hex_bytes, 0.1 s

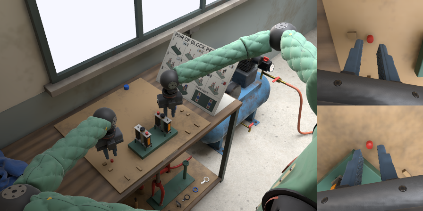R 42 991 1045, 0 100 -1, 97 0 24, 24. L -210 990 806, 0 100 0, 88 0 48, 24. Camera 1050, -1 66 75, 100 1 0

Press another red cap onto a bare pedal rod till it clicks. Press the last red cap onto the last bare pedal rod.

8007FF800800800800C727FF7FF800800800800C8A
